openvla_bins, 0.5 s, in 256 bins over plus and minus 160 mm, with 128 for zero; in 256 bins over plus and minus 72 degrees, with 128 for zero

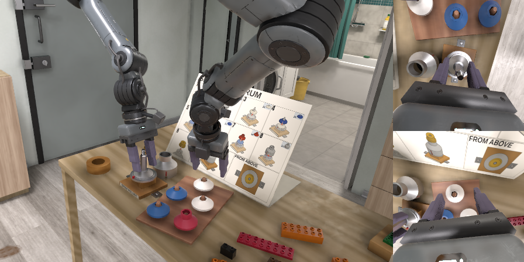R 37 100 898, 7 75 66, 92 21 -34, 70. L -147 94 919, 16 97 20, -71 25 -66, 44. Base. Camera 537, 6 -91 -40

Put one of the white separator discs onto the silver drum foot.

123 134 136 128 128 128 190 129 121 125 128 123 125 227 128 128 128
